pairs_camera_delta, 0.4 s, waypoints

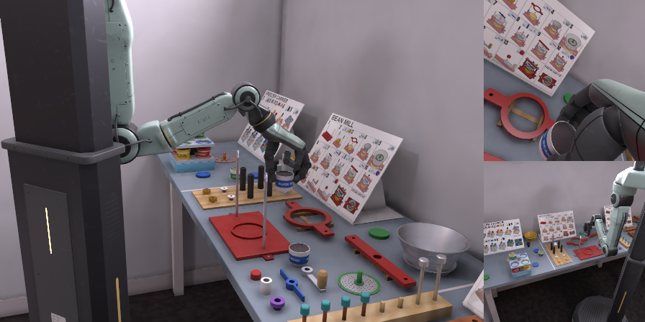R 123 42 1318, -2 96 28, 99 -3 17, 44, tips 20 22 149, 31 85 150, 8 85 150, -13 51 67. Base. Camera 600, 2 -96 -29

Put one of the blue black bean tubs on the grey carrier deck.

position x=-34 y=-55 z=+130 rotation rx=+0.8 ry=-1.3 rz=-0.1 grip=-14 thumb thumb_x=+1 thumb_y=+14 thumb_z=-2 index index_x=-2 index_y=-6 index_z=-1 middle middle_x=+0 middle_y=-8 middle_z=-2 ring ring_x=+0 ring_y=-1 ring_z=+1
